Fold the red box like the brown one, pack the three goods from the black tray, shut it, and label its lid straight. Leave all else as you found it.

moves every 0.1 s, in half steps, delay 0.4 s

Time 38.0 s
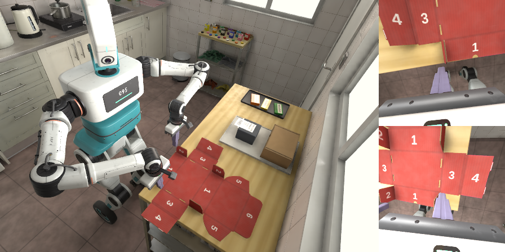C544 R487721376510598519442521421008e411645335 L499729444500600500446500416000e529649513

R544484519523558513500
R536500533522558512500
R529512543522556512500
R524520551523556513500
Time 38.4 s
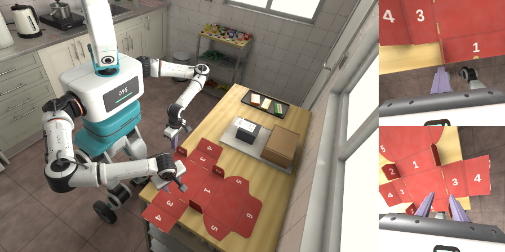C544 R500714375510595530416525452050e419645339 L498732443500600500446500416000e529652511

R523524557523558513500e503512501
R523524557525556512500 Le499494496
R525524556522554512500 L500500500
R523528557520552513500
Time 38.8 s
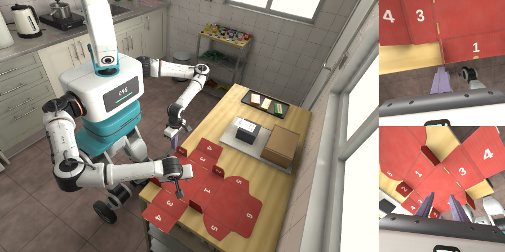C544 R508714383516590541402519497050e423647341 L498732443500600500446500416000e529652511

R528536556515538509500
R531544554511524505500
R530550549
R526552543
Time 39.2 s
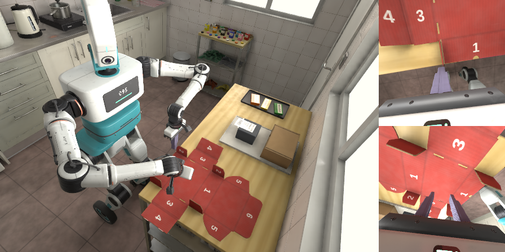C544 R513720396526584547409506540050e424650341 L498732443500600500446500416000e529651510

R516548528
R507540514
R501526504
R496530501
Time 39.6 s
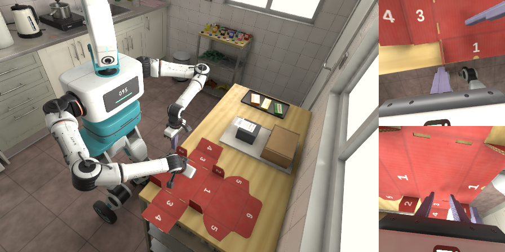C544 R520729407530582548416499554050e431655346 L498732443500600500446500416000e529651510

R496530501499500503500
hold
hold
hold
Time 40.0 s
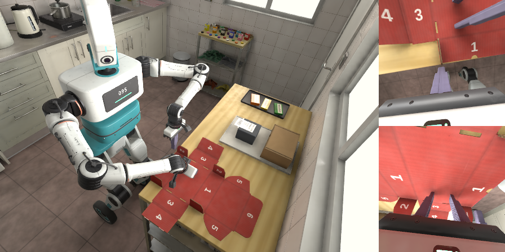C544 R522733410532581549416500554049e434658349 L498732443500600500446500416000e529651510

hold
L506502498
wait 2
L502500499
hold
